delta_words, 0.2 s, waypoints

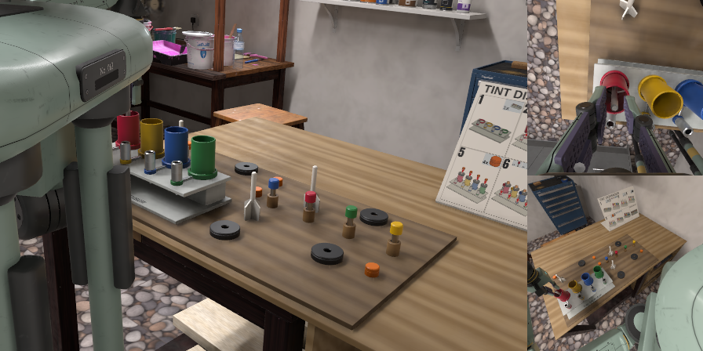R -286 305 1240, 0 100 0, 84 0 -55, 22. Base. Camera 498, 2 36 93, 100 -6 0

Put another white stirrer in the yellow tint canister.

R right 18 up 16 away 18 cw 1 B500500500
